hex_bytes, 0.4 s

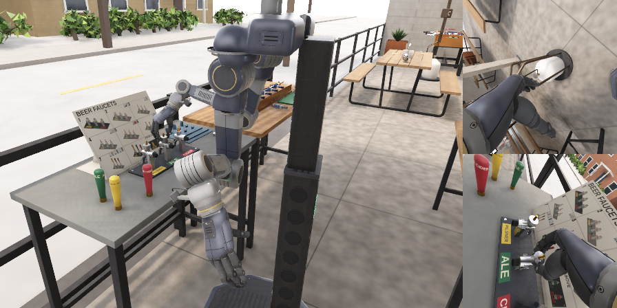R -288 567 1399, 0 100 0, -87 0 -49, 22, tips 7 28 124, 24 64 125, 7 66 125, -9 40 60, -21 39 55. L 35 544 609, 69 69 23, 22 -49 84, 96, tips 15 12 123, 21 -106 124, 4 -106 125, -13 -107 122, -28 -104 102. Base. Camera 682, 1 42 91, 100 -3 0

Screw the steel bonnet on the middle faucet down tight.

7F67FE803806808A91F0C8277BC82880682A8127FB80E8057F580B7EB7F380E7DD8098017F9800800800000800800800800800800800800800800800800800800800800800800
